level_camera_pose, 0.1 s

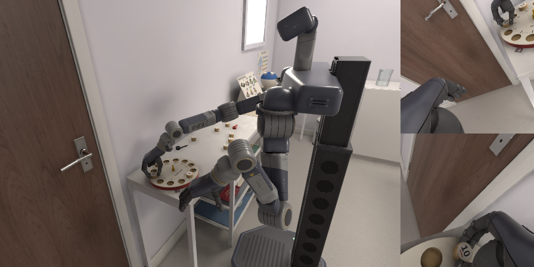R -243 595 846, 0 100 -5, -99 -1 -15, 23, tips 16 26 124, 24 65 126, 6 64 125, -10 43 56, -22 42 51. L -11 500 529, 0 100 0, 97 0 -23, 96, tips 15 12 123, 21 -106 124, 4 -106 125, -13 -107 122, -28 -104 102. Base. Camera 1430, -2 42 91, 100 4 0
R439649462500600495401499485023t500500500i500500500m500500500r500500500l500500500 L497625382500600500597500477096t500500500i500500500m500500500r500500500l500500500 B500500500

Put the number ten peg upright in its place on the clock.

R439651462500600496401500485008t504533486i497480493m499487495l500500501
